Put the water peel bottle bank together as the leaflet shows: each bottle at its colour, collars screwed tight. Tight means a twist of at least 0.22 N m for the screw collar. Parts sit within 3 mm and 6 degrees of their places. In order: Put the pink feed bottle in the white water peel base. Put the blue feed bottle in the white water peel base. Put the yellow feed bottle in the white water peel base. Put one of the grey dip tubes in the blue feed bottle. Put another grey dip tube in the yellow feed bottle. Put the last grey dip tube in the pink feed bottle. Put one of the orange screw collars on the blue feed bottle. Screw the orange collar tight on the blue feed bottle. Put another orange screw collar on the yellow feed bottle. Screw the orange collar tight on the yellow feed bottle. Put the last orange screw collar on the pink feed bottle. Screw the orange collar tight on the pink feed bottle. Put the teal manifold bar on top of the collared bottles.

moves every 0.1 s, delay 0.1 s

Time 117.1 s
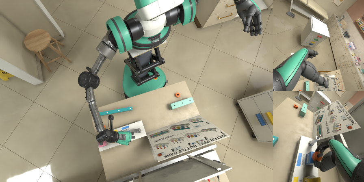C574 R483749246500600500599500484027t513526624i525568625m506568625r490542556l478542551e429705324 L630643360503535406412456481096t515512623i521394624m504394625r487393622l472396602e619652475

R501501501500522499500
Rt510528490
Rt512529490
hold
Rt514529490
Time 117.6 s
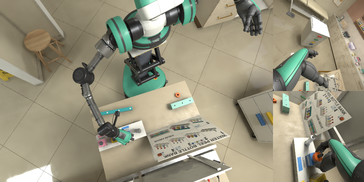C574 R483749246501600500591499458027t509526623i524567625m506568625r490543556l478542551e423703329 L630643360503535406412456481096t515512623i521394624m504394625r487393622l472396602e619652475

R500501500500507500500
R500501500500516500500
R500500500500516500500
R501500500500509500500t515528490
Rt517528490
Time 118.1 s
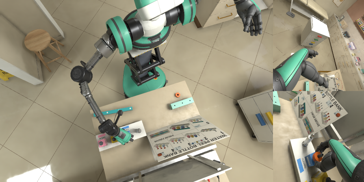C574 R483749246501600500583499444027t509526623i524567625m506568625r490543556l478542551e421701330 L630643360503534406412456481096t515512623i521394624m504394625r487393622l472396602e619652475

hold
Rt518528490m500487495
R500501500501507500500
R500501500501516500500
R500501500500516500500
R501500501500509500500t519528490
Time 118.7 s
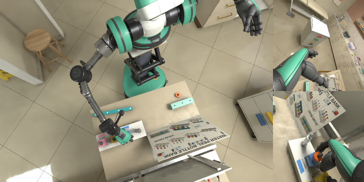C574 R483749246500600500577500437027t510526623i524567625m507568625r490543556l478542551e420700331 L630643360503535406412456481096t515512623i521394624m504394625r487393622l472396602e619652475

hold
hold
R501500501500502500500t512520495i498491498m499491497
Rt504506499i499497499m500497499
R500499501t500499500i500501500m500501500
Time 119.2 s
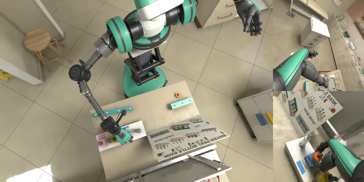C574 R483749246500600500573500432028t509526624i524567625m507569625r490543556l478542551e419699332 L630643360503535406412456481096t515512623i521394624m504394625r487393622l472396602e619652475

R500496500t501499500i500502500m500501500
R500486500t502498500i500502500m500502500
R500475500500502500500t502498500i500502500m500502500
R499471502500506500500t502493500i500506500m500506500r500499502l500499501
R497474504500511501500t503493500i500507500m499506500r500498504
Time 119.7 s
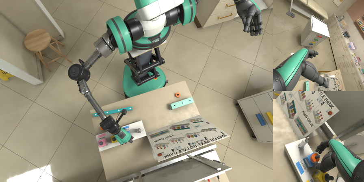C574 R483742246501600500571500430034t510522624i524570625m507572625r490543556l478542551e418698332 L630643360503535406412456481096t515512623i521394624m504394625r487393622l472396602e619652475

R493484510500515501500t504495500m499504500r500497505l501498505
R490494516500517500500r500499506l500500504
R491500518501517500500l500499503
R492501517501518500500t501498500i500503500m500502500r500500504l500500502
R493502516500519500500r500500502
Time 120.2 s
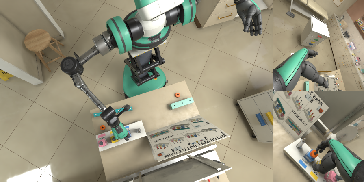C574 R479737253500600500549500413046t514516624i524577625m507577625r490541563l478540556e412688337 L630643360503535406412456481096t515512623i521394624m504394625r487393622l472396602e619652475

R492503516500519500500r500500502l501500502
R491503517501518499500
R489503518501518499500
R488503518501519500500l500500501
R488504517500519501500
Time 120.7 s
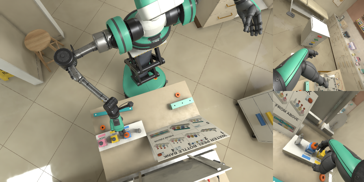C574 R475738261500600500518499402050t514514624i524579625m507579625r490541566l479540558e408675342 L630643360503535406412456481096t515512623i521394624m504394625r487393622l472396602e619652475

R488504514500519500500
R487504512501518500500t501500501
R486505510501518500500
R485505508501519500500t500497500i499503500m500503500
R485505505500519500500t500497500
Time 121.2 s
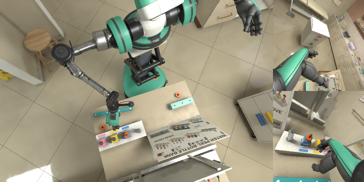C574 R468741268500600500485500401050t515514624i524580625m507579625r490541566l479540559e407669345 L630643360503535406412456481096t515512623i521394624m504394625r487393622l472396602e619652475

R485505503500518501500i500502500m500503500
R485505501501518501500
R484505499501519500500
R483506498500519500500
R483506497500518501500
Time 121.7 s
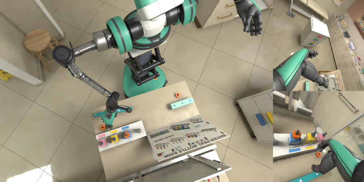C574 R460743268501600500453500412056t515511624i524582625m507582625r490541566l479540559e408671344 L630643360503535406412456481096t515512623i521394624m504394625r487393622l472396602e619652475

R483506494501518501500
R483506492501518500500
R482506492500519500500
R482506492500519501500
R483507492500519501500
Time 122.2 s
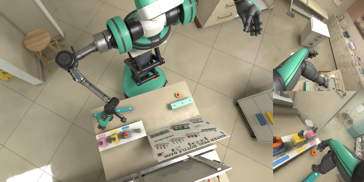C574 R450747265500600500425500434056t515511624i524582625m507582625r490541566l479540559e409680340 L630643360503535406412456481096t515512623i521394624m504394625r487393622l472396602e619652475

R485507492500518500500
R486508492500518500500
R487508493500518500500
R487510493500517501500
R487514493500515501500
